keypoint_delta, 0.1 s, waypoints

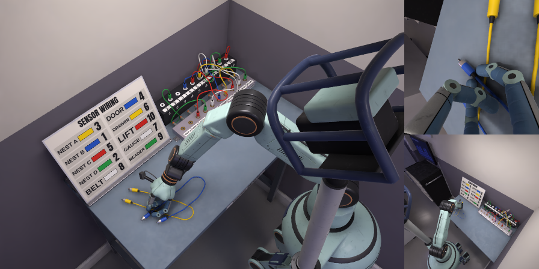R -186 1221 553, -48 76 -43, 57 65 51, 26, tips 0 28 102, 15 8 146, -15 8 147. Base. Camera 1240, 0 80 60, 100 0 0

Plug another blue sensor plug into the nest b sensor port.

R499509499499498498504504502i501501500m500500500 B500500500
